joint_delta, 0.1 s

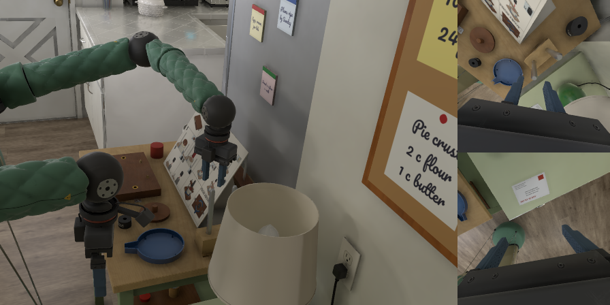R joints 20 116 -12 125 115 -85 26, 497 -549 303, 0 0 -100, 0 -100 0, 110. L joints 107 12 -97 87 -74 87 -59, 775 -150 248, 0 0 -100, 74 -67 0, 40. Torso joints 591. Base. Camera 564 -1275 968, 19 86 -48, 98 -17 9

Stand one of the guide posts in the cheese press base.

R499500501500500500500500 L486500492505487487503500 B500500500
